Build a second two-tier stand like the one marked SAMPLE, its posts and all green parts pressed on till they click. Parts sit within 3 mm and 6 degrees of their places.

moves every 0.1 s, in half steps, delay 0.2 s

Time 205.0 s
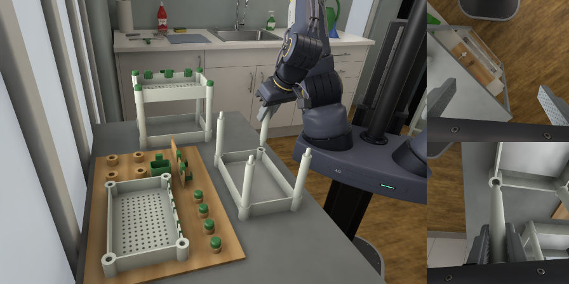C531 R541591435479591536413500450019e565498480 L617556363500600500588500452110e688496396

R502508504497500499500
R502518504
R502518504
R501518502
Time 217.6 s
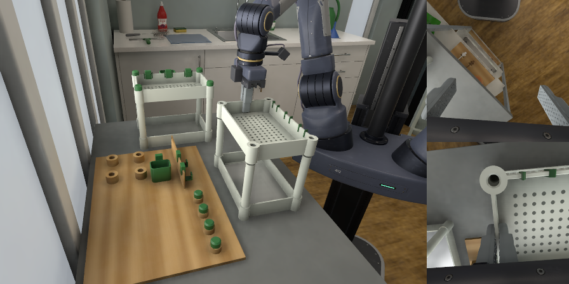C531 R526583428500600500527499404004e570498488 L617556363500600500588500452110e688496396

hold
R503504501500500500530
hold
hold
hold
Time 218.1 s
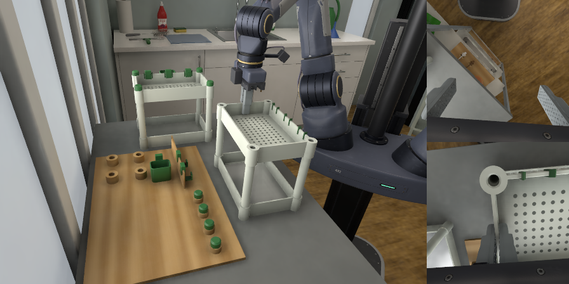C531 R526584428500600500527500404006e570498487 L618556363500600500588500452110e688496396

hold
hold
R501482502
R501456502
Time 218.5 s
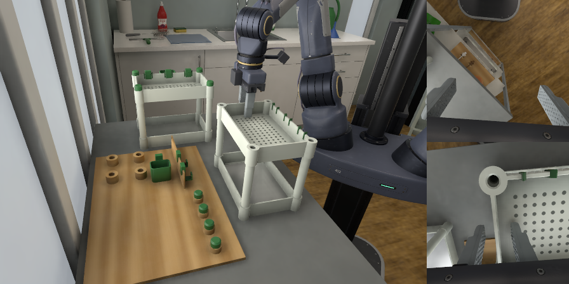C531 R526584428500600500527500404034e570498487 L617556363500600500588500452110e688496396

R495432498
R486416494
R462432488
R430470478
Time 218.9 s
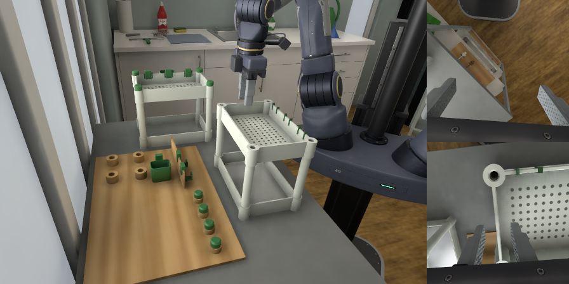C531 R524571427500600499527499404034e571499489 L617556363500600500588500452110e688496396

R408504471
R402522468
R403530469
R406530470499498503500
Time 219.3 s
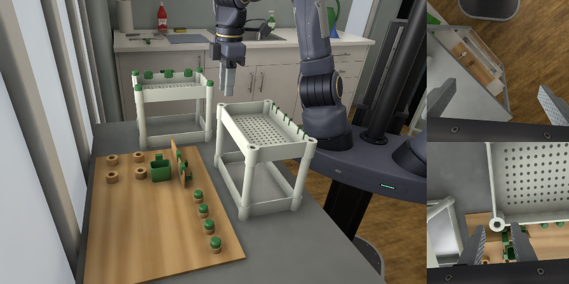C531 R506569421501600500527500404034e562498475 L617556363500600500588500452110e688496396

R404532471
R404534471500498500500
R408542471
R415556472e431552446
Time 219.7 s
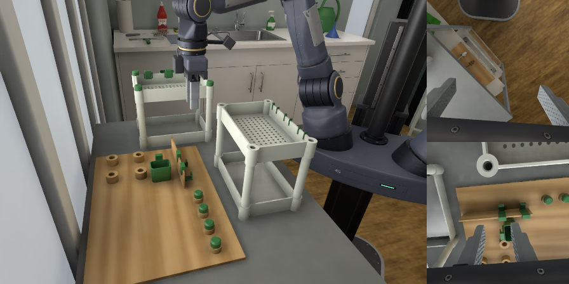C531 R485576414501600500528500404034e548504458 L617556363500600500588500452110e689496396

R434572478
R455586487499500503500
R475584491
R489570497
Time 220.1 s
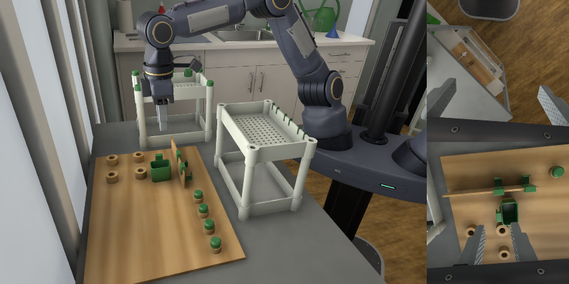C531 R470592409501600500529500404034e535515448 L617556363500600500588500452110e689496396

R500546500
R503518501
hold
hold
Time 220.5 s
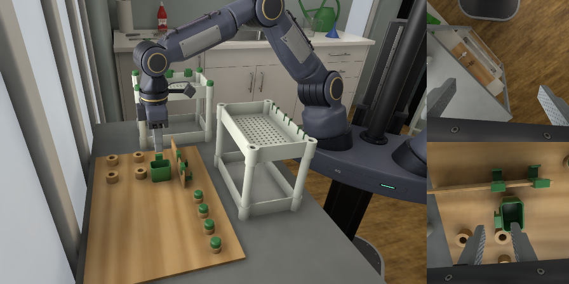C531 R468603409500600500529500404034e532518446 L617556363500600500588500452110e689496396

R503516501500498500494
R503536501
R503540501
R503528501
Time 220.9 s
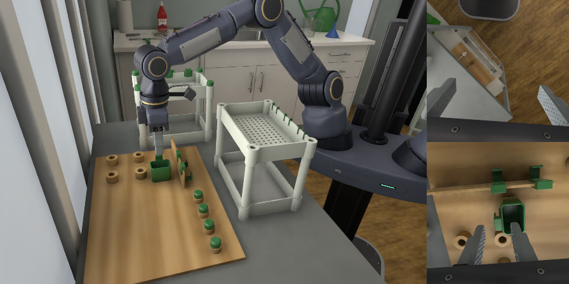C531 R468607409500600500529500404034e531520445 L617556363500600500588500452110e689496396

R503512501
hold
hold
R503498501
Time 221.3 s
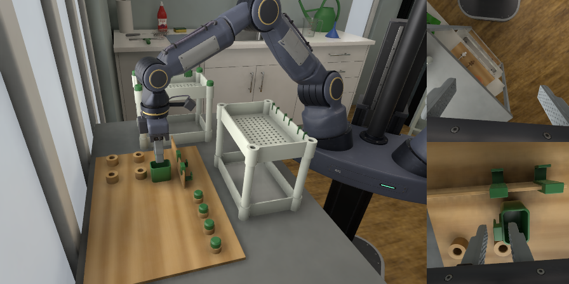C531 R468611409500600500529500404028e530521445 L617556363500600500588500452110e689496396

hold
hold
R503498501500500500472
hold
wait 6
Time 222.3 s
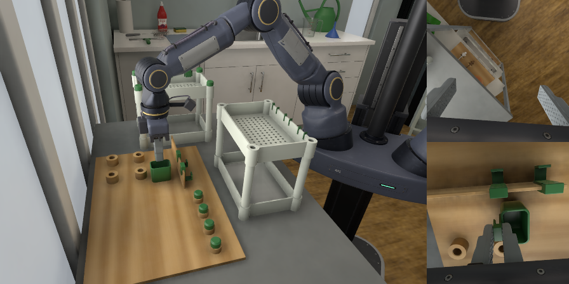C531 R468611409500600500529500404010e530521445 L617556363500600500588500452110e689496396

R503494501
R503478501
R502456499
R500430500
R503414501
